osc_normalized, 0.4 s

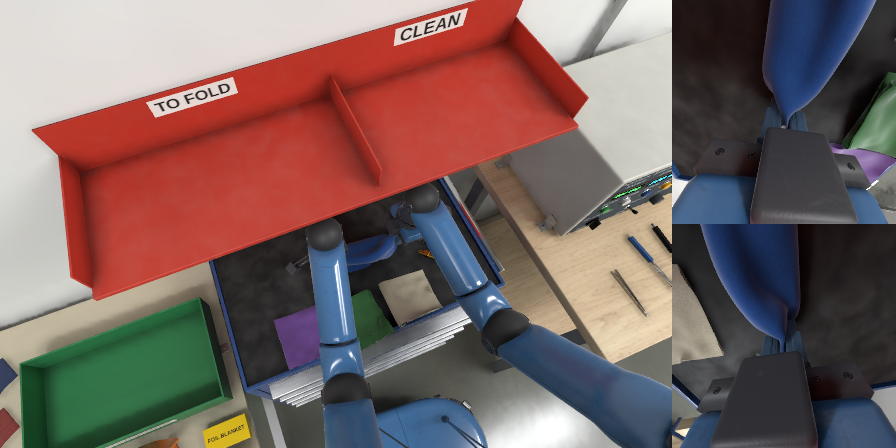R 625 -68 24, 8 8 -99, 99 7 8, 11. L 611 123 21, 9 -4 -99, -99 -7 -9, 12. Base. Camera 249 197 991, 43 -11 -90, -29 -96 -2

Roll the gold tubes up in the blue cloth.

[0.012, 0.003, -0.009, -0.010, 0.017, 0.002, 0.87, 0.013, 0.002, -0.017, -0.007, 0.021, -0.001, 0.84, 0.000, 0.000, 0.000]
